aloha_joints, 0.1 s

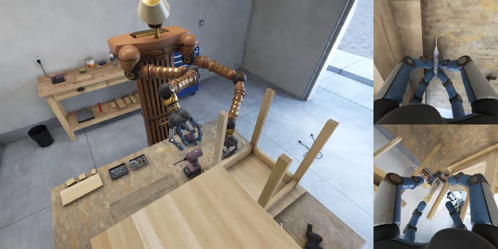R joints -50 93 76 107 122 81 31, 848 -222 517, 69 5 -72, -5 100 2, 88, tips 0 -53 178, 54 0 178, 0 54 178, -54 0 179. L joints 42 77 -112 91 -110 66 -76, 715 214 35, 10 0 -100, -67 -74 -7, 26, tips 0 24 177, 23 0 176, 0 -22 176, -22 0 176. Torso joints 517. Camera 1406 -569 1225, -64 38 -66, 52 85 -2
[0.730, 1.338, -1.950, 1.592, -1.924, 1.151, -1.318, 0.13, 0.000, 0.024, 0.177, 0.023, 0.000, 0.176, 0.000, -0.022, 0.176, -0.022, 0.000, 0.176, -0.880, 1.618, 1.319, 1.867, 2.122, 1.413, 0.546, 0.45, 0.000, -0.053, 0.178, 0.054, 0.000, 0.178, 0.000, 0.054, 0.178, -0.054, 0.000, 0.179, 0.517]

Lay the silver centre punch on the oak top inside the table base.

[0.727, 1.327, -1.959, 1.578, -1.934, 1.139, -1.320, 0.18, 0.000, 0.027, 0.178, 0.028, 0.000, 0.178, 0.000, -0.027, 0.179, -0.028, 0.000, 0.179, -0.880, 1.618, 1.319, 1.867, 2.122, 1.413, 0.546, 0.45, 0.000, -0.053, 0.179, 0.054, 0.000, 0.178, 0.000, 0.054, 0.178, -0.054, 0.000, 0.179, 0.517]
